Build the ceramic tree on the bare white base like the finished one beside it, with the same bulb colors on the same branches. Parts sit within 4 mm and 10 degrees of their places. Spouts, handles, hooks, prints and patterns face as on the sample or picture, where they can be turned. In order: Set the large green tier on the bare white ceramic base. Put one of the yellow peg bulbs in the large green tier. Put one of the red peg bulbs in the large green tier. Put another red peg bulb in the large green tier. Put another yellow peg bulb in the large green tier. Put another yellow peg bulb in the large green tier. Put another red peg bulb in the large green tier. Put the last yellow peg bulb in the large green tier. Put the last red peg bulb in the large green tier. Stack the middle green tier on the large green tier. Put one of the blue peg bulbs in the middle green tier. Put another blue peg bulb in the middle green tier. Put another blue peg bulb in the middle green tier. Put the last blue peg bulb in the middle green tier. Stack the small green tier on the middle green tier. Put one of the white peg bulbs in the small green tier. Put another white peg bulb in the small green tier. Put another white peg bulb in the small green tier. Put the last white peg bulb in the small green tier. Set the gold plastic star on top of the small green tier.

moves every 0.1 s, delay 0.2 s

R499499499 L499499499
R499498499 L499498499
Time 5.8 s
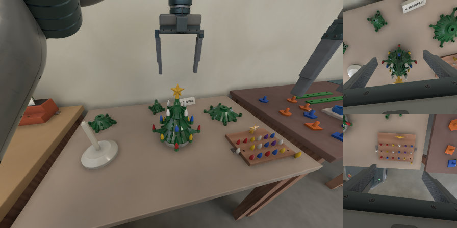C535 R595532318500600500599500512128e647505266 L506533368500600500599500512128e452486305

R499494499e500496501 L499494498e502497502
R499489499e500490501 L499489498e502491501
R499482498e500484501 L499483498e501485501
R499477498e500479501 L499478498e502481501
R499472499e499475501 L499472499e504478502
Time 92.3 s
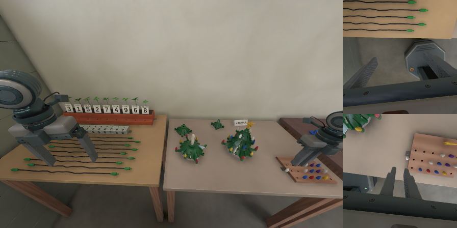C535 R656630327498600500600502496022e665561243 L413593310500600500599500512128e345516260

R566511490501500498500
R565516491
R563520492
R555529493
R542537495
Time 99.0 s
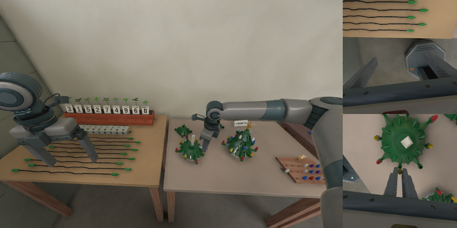C535 R547637355500600500558500582012e624553324 L413594310500600500599500512128e346516259

R501506499
R501512498
R501518498
R500518499
R500515499
R500511499
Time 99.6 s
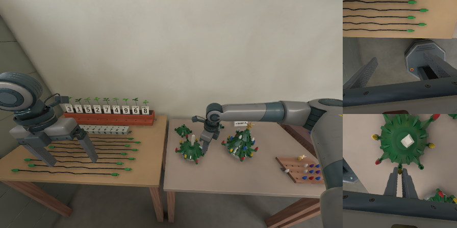C535 R547641355500600500558500582012e624556324 L413594310500600500599500512128e346516259

R500506499
R500503499
hold
hold
hold
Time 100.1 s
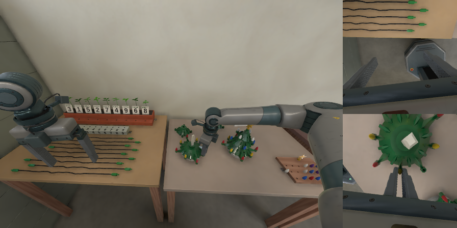C535 R547645355500600500558500582012e624558324 L413594310500600500599500512128e346516259

R501499500500499500510
hold
R501497499
R500486499
R502474498500501500500
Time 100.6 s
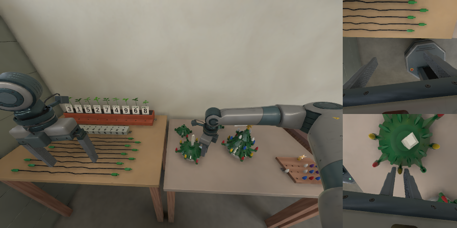C535 R547645355500600500557500582022e624558324 L413594310500600500599500512128e346516259

R513466494500502500500
R528465487500504500500
R544472479500506500500e538486465
R555479475500509500500e545492455
R560486472500511500500e547496448
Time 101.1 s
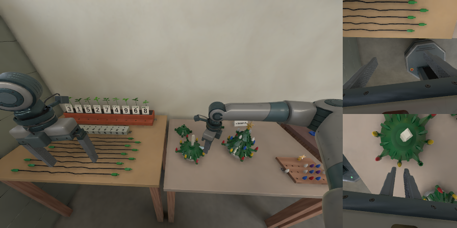C535 R553634352500600500559500581022e632553318 L413594310500600500599500512128e346516259

R562491471499513500500e545501444
R563494471499514500500
R563496471499515500500
R563497472500516500500
R563498472500516499500
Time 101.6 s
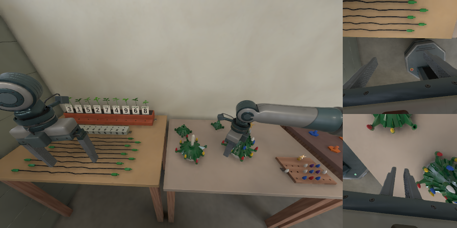C535 R578629341500600500572500569022e651553293 L413594310500600500599500512128e345516260

R563499472500517499500
R563499472500517499500
R565500477499518499500
R566500482500518499500
R567501489500518500500
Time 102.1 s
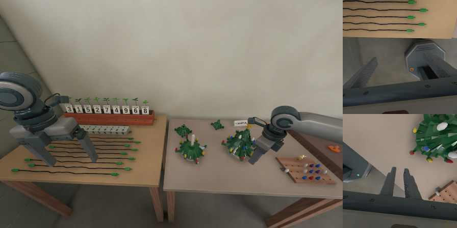C535 R605629330500600500587500549022e662557263 L413594310500600500599500512128e345516260

R568501492500517500500
R569502494500517499500e503507466 Le501500502
R569503495500516499500e501508473
R568505495500516499500
R567507495500515499500
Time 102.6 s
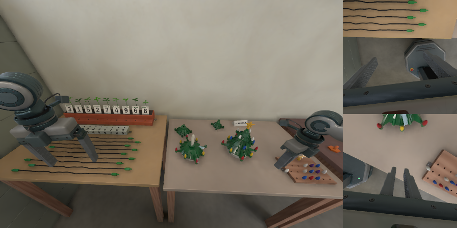C535 R634630325499600500597501525022e665560245 L413594310500600500599500512128e345516260

R567510495500514499500
R566513496500513499500
R565519496500511499500e500501498
R560526496500509499500e500502503
R548536496500507498500e500502507
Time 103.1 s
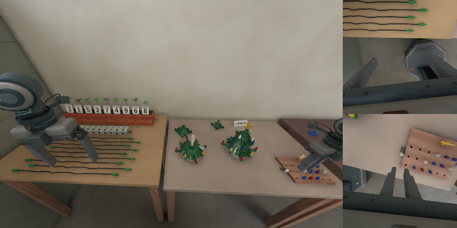C535 R662635324499600500600501504022e665561239 L413594310500600500599500512128e345516260

R533542498e499501508
R518539499501502498500
R507531500
R501517500
R499507499
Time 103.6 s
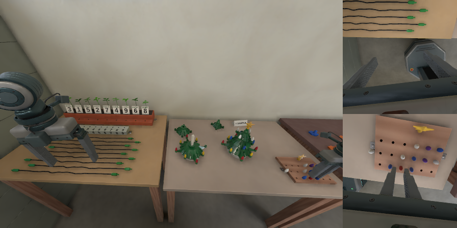C535 R679650323500600500600500496022e665562242 L413594310500600500599500512128e345516260

hold
hold
hold
hold
hold
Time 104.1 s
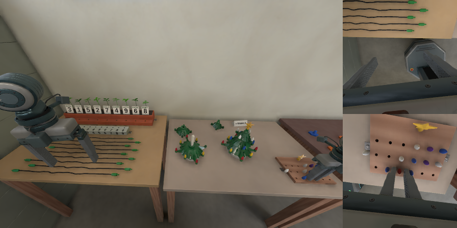C535 R679654323500600500600500496022e665562242 L413594310500600500599500512128e345516260

R498498500
hold
hold
hold
R499499499500500500489
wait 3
